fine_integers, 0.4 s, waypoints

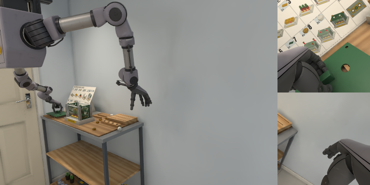R 487 -386 218, 0 0 -100, 100 0 0, 96, tips 15 -12 123, 26 105 124, 5 106 125, -16 106 122, -40 102 103. L 443 646 48, 4 0 -100, -100 4 -4, 28, tips 15 -26 124, 22 -68 126, 5 -69 125, -11 -40 65, -27 -38 59. Base. Camera -293 -1081 453, 74 65 -14, 66 -75 -4
48698,-38624,21839,22212,22215,-1,9600,1501,-1205,12306,2592,10542,12444,500,10633,12532,-1610,10618,12174,-3972,10202,10319,44339,64595,4821,-21529,22468,-530,2770,1496,-2576,12414,2238,-6833,12553,500,-6858,12496,-1135,-4049,6545,-2706,-3770,5948,0,0,0

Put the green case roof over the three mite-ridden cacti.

48698,-38634,21846,22215,22214,0,9600,1499,-1201,12307,2591,10539,12445,500,10631,12533,-1610,10615,12175,-3972,10200,10320,44329,64610,4833,-21530,22466,-517,1573,1498,-3196,12415,2107,-5911,12512,500,-6256,12499,-1153,-4047,6555,-2733,-3763,5957,-5,-12,-1
